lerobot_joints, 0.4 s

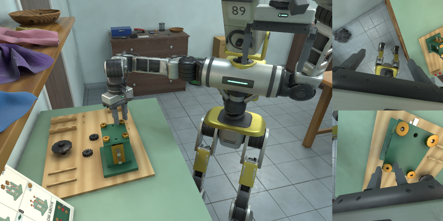R joints 83 83 -66 114 -84 105 137, 350 -388 996, 0 0 -100, 96 -27 0, 32. L joints 160 4 -140 57 -17 109 -148, 392 94 1305, 0 0 -100, 0 -100 0, 110. Torso joints 371. Base. Camera 969 80 1486, -78 -35 -51, -40 91 0
{"right_j1.pos": 82.6, "right_j2.pos": 83.5, "right_j3.pos": -66.2, "right_j4.pos": 114.2, "right_j5.pos": -83.9, "right_j6.pos": 105.3, "right_j7.pos": 137.2, "right_grip.pos": 29, "left_j1.pos": 160.4, "left_j2.pos": 4.3, "left_j3.pos": -139.6, "left_j4.pos": 57.3, "left_j5.pos": -16.7, "left_j6.pos": 109.2, "left_j7.pos": -147.7, "left_grip.pos": 100, "t1.pos": 371.4, "forward.pos": 0.0, "left.pos": 0.0, "turn_left.pos": 0.0}

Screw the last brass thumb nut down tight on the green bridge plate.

{"right_j1.pos": 82.1, "right_j2.pos": 83.1, "right_j3.pos": -64.7, "right_j4.pos": 113.9, "right_j5.pos": -83.5, "right_j6.pos": 106.3, "right_j7.pos": 114.0, "right_grip.pos": 12, "left_j1.pos": 160.4, "left_j2.pos": 4.3, "left_j3.pos": -139.6, "left_j4.pos": 57.3, "left_j5.pos": -16.7, "left_j6.pos": 109.2, "left_j7.pos": -147.7, "left_grip.pos": 100, "t1.pos": 371.4, "forward.pos": 0.0, "left.pos": 0.0, "turn_left.pos": 0.0}
